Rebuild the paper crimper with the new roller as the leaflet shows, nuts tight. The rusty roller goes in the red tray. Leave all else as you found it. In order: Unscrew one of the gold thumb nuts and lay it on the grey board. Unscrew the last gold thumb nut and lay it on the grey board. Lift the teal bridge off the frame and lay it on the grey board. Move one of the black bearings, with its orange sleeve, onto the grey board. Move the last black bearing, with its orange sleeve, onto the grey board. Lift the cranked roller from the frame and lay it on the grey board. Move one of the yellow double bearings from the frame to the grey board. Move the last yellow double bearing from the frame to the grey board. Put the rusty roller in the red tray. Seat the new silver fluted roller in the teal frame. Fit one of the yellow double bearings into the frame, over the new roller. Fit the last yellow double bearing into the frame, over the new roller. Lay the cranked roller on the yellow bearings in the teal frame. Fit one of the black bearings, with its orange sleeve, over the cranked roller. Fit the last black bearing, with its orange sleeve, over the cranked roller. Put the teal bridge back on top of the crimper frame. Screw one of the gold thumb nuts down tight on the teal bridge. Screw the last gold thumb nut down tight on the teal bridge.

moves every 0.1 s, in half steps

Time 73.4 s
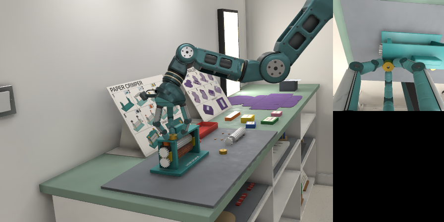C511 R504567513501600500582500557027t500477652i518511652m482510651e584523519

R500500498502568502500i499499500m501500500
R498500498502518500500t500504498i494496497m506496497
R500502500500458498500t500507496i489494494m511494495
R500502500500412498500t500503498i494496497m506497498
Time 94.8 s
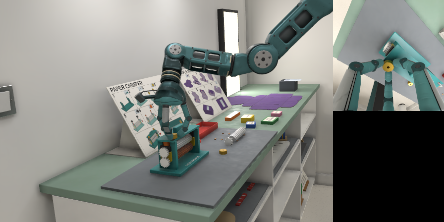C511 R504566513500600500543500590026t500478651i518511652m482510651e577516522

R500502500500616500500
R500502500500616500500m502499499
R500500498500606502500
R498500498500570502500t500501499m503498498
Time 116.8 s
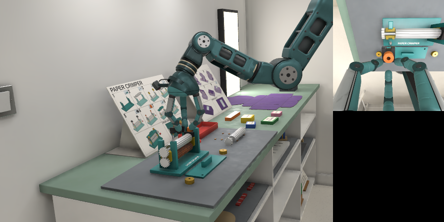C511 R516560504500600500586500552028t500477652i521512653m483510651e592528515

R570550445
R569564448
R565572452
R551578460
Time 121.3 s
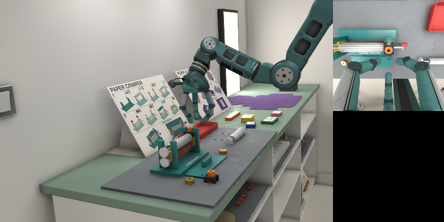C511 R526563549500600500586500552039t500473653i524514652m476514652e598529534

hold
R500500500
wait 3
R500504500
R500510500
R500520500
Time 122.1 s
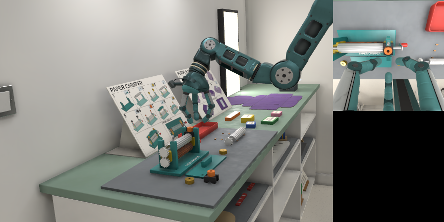C511 R526564549500600500586500552039t500473653i524514652m476514652e598529533

R500526500
R500530500
R500530500
R500528500
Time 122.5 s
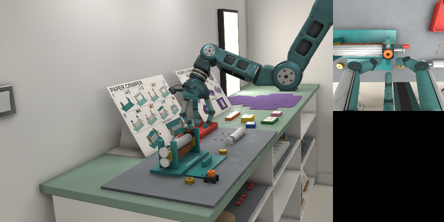C511 R526570549500600500586500552039t500473653i524514652m476514652e599530533

R500522500
R500518500
R500512500
hold
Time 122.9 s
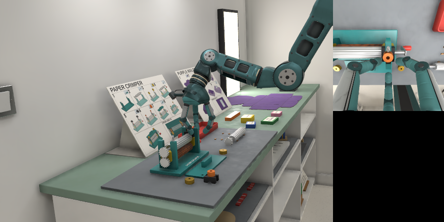C511 R526574549500600500586500552039t500473653i524514652m476514652e600531533

R500502500
Rt500503499i498499500m502499500
Rt500506499i496498500m503498500
Rt500505500
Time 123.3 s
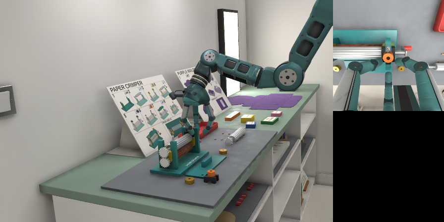C511 R526574549500600500586500552034t500476652i522513652m478513652e600531533

Rt500499500i496498500m504498500
Ri501500500m504498500
Rt500504499i496498499m502499499
Rt500509497i493496497m505497497
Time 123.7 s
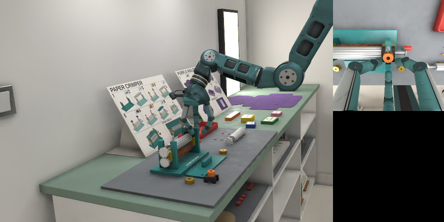C511 R526574549500600500586500552030t500476652i522512652m482510652e600531533

Rt500506499i495497498m502499499
Ri495497498
hold
hold
R500492500
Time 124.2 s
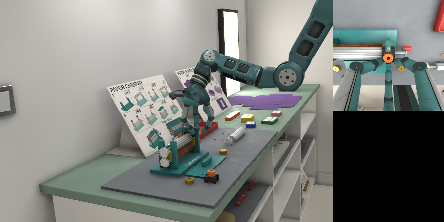C511 R526574549500600500586500552028t500476653i521512652m483510651e600531533

R500480500
R500466500
R502458500
R504458499
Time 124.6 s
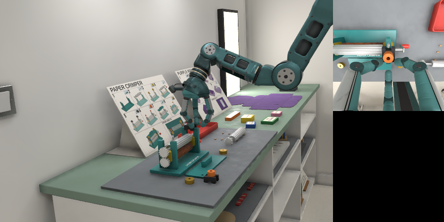C511 R526567549500600500586500552028t500476653i521512652m483510651e599530533

R511462496
R524470492
R539480486
R556494479
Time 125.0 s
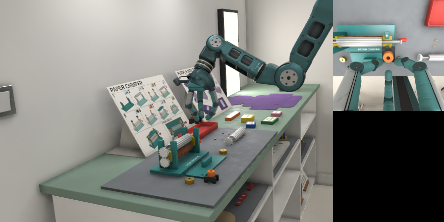C511 R532562547500600500586500552028t500477653i521512652m483510651e601531532

R569506475
R582524471t500504498i494498498m501500499
R586538469i495498498m500500499
R586554469i495498498
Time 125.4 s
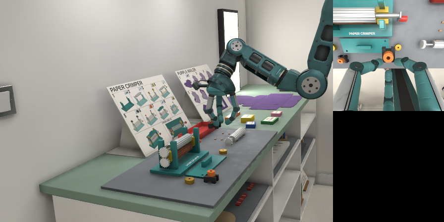C511 R549567541500600500586500552028t500477652i521512652m484509650e616537526

R578564472i495498498m499500500
R562572478i495498498
R547572483
R530566489i495498498
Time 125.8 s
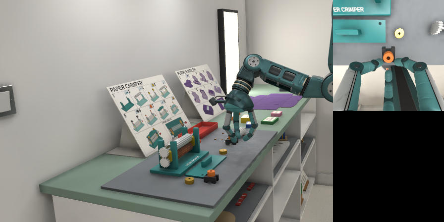C511 R561582537500600500586500552028t500477652i521512652m484510650e632540519

R517558493i495498498
R509546497i494498498
R504534499i494499498
R502524500i494499498
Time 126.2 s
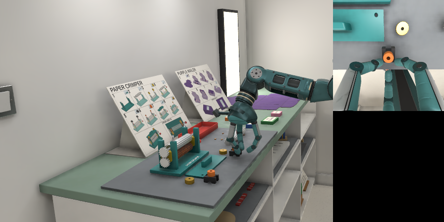C511 R563591536500600500586500552028t500477652i521512652m484510650e637540517

R500516500i494499498
R500508502i494499498
Ri494499498
R500500500i494499498
Ri494499498
Rt500503499i496499499
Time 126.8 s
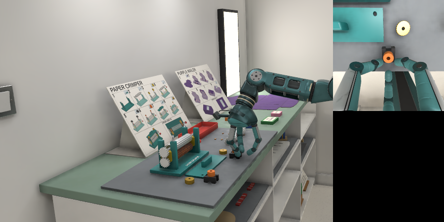C511 R563592536500600500586500552028t500477652i521512652m484510650e637540516

Rt500501500i499500500
Rt500499500i501500500
Rt500499500i501501500m499501500
Rt500498500i502501500m498501500
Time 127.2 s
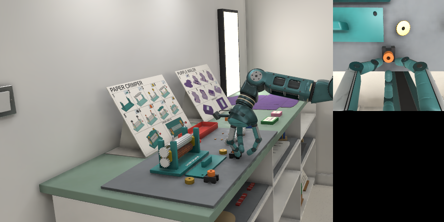C511 R563592536500600500586500552030t500475653i523513653m483510650e637540516

Rt500498500m497502500
hold
R500498500t500498500m496502501
R500490500m496502502
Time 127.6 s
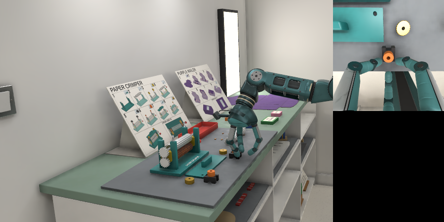C511 R563592536500600500586500552035t500473653i524514653m480511650e637540516

R500480500m496502502
R498468500
R494456501t500498500i502501500m496502501
R484450501t500497500
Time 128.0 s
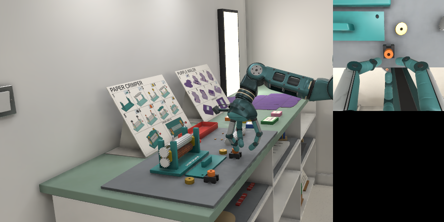C511 R562586536500600500586500552039t500472653i524514653m477514652e636540517

R469448501
R447448500
R429450501
R415456502
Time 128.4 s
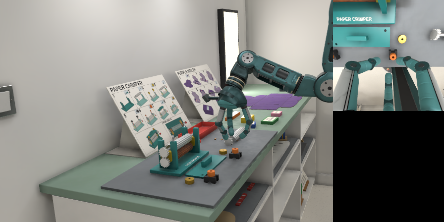C511 R553575536500600500586500552043t500470653i526515653m474515653e625539521

R404460503
R400466502
R398470502
R400474504
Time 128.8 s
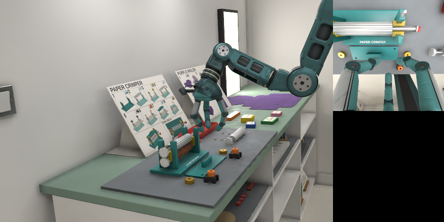C511 R533568537501600500586499552044t500470653i526515653m474515653e606534527

R402478502
R413484502
R425486502
R439490502
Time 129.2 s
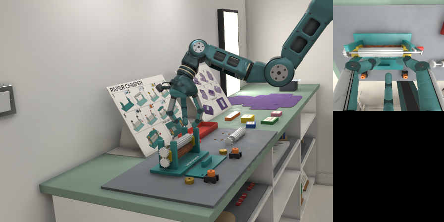C511 R514564537501600500586499552044t500470653i526515653m474515653e590525530

R451492502
R464494500
R476496500
hold
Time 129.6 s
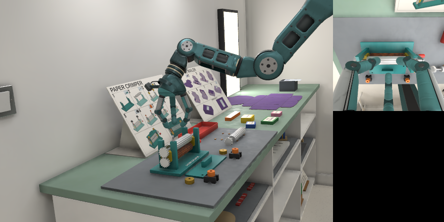C511 R506563537501600500586500552044t500470653i526515653m474515653e583520531

hold
R500500500
hold
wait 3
R500506500
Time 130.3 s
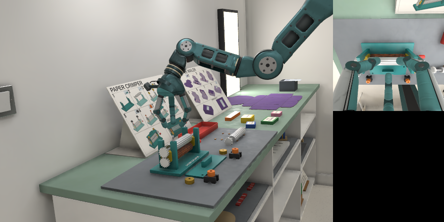C511 R505563537500600500586500552044t500470653i526515653m474515653e583520531

R500512500
R500520500
R500524500
R500530500
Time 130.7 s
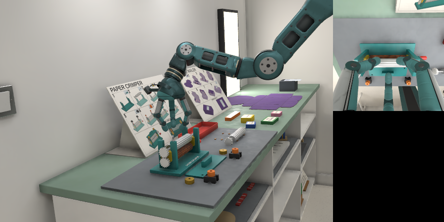C511 R505567537500600500586500552044t500470653i526515653m474515653e583521530

R500532500
R500528500
R500522500
R500518500
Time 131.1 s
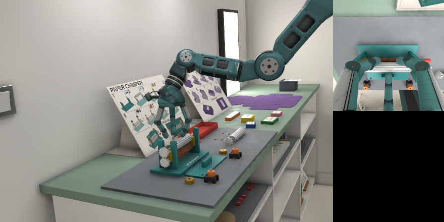C511 R505573537500600500586500552044t500470653i526515653m474515653e584521530

R500514498
hold
hold
hold
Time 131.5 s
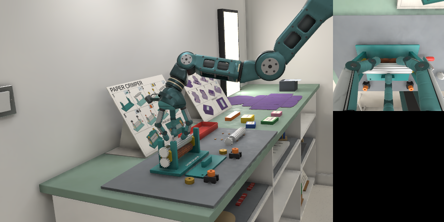C511 R506574537500600500586500552045t500470653i526515653m473516653e584521530

hold
R500504500m502499499
R504508499
R505510497m503498499
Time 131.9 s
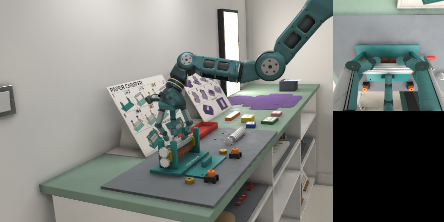C511 R506575537500600500586500552045t500470653i526515653m473516652e585522530

R505512497
R504514499
R504514499
R502514498m503498500
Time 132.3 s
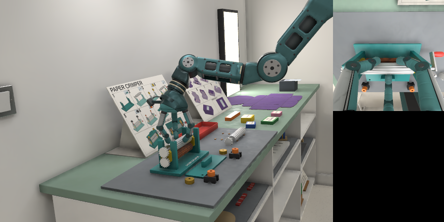C511 R507577536500600500586500552045t500470653i526515653m473516652e586523530

R500514500
R498514500
R498514502t500503500i497498500m502499500
Rt500505500i495497500m501499500
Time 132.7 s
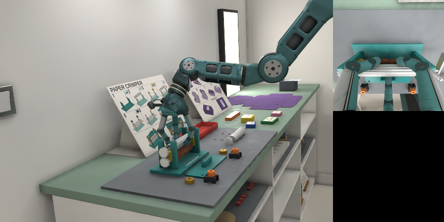C511 R507579536500600500586500552045t500470653i526515653m472516653e586523529

R500504500t500505500
R502502498t500505500i495497500
R504502499t500502499i497498498m506497498
Rt500505497i493496496m511494496
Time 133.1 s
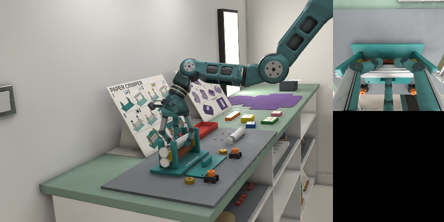C511 R508580536500600500586500552037t500476653i520512653m472516653e587524529

Rt500509496i488493494m516491494
Rt500507497i490494495m513493495
R500498498t500506498
hold
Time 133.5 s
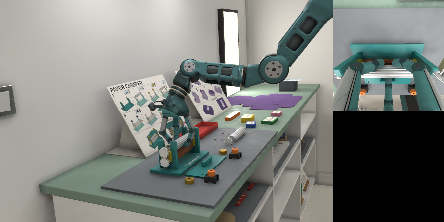C511 R508580536500600500586500552031t500479651i518510651m474515652e587524529

hold
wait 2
R500496500
R500494500
hold
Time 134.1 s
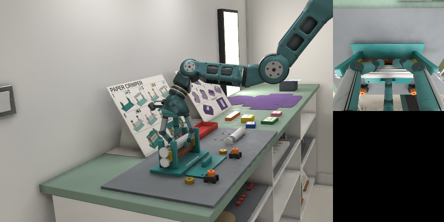C511 R508580536500600500586500552031t500479650i517510651m473515652e587524529

hold
hold
R502486500
R502474500
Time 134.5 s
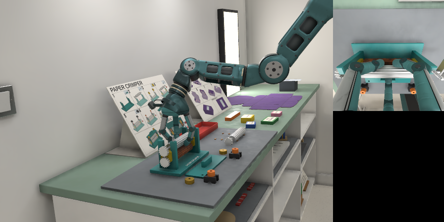C511 R508578536500600500586500552031t500479650i517510651m473515652e587524529

R502460500
R500448500i492495496m514492495
R500434502t500506498i490494496m516491494
R501426504t500507497i488493495m517490493
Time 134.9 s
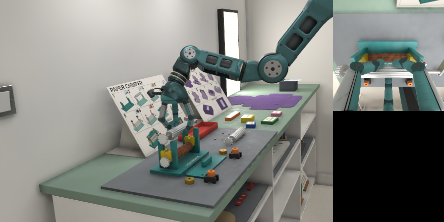C511 R508569536500600500586500552031t500480650i517510650m473515653e586523529

R506418511500500500500t500508497i488493494m518489492
R513412518
R521418532t500506497
R529432543502500500500
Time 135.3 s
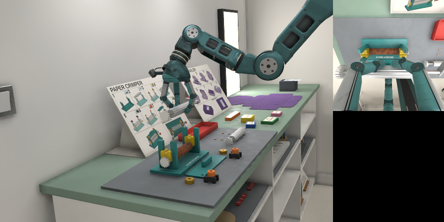C511 R511551541499600500586501552028t500482650i515509650m473516653e584521532

R535452556502500502500
R542470566
R552494579502500502500
R557512588
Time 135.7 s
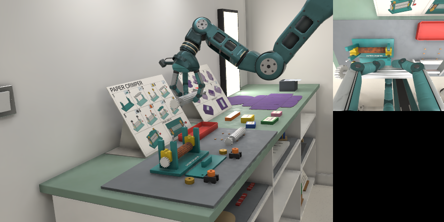C511 R520547555497600502586502552028t500482650i515509650m473516653e588522538

R560528591502500502500
R558536591502500502500
R559548587502500502500
R555554584502500502500
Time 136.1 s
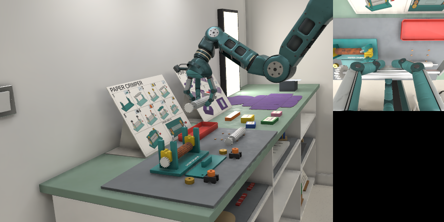C511 R532555574495600502585503552028t500482650i515509650m473516653e597525545

R554558582502500502500
R552560581504500503500
R552562579504500503500
R551564575
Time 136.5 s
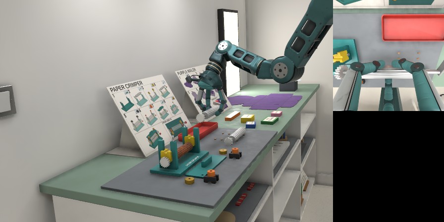C511 R541567589493600504585504552028t500482650i515509650m473516653e605527550

R544558568502500502500
R539552559502500502500
R531542548
R524534536502500500500
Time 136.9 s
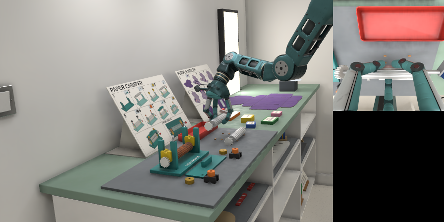C511 R550579602491600504585505552028t500482650i515509650m473516653e608526555

R518524527
R513516518
R507506509
hold
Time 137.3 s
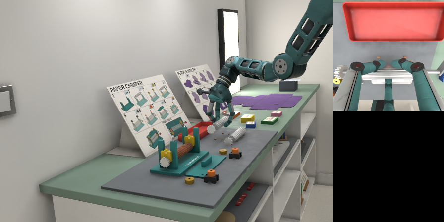C511 R552583606491599505585505552028t500482650i515509650m473516653e609525557

hold
hold
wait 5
R500500500
hold
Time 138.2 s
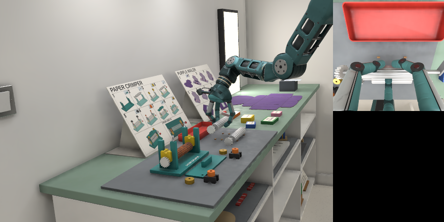C511 R552583606491600505585505552028t500482650i515509650m473516653e609525557

hold
hold
R500504500
R500510500
R500520498
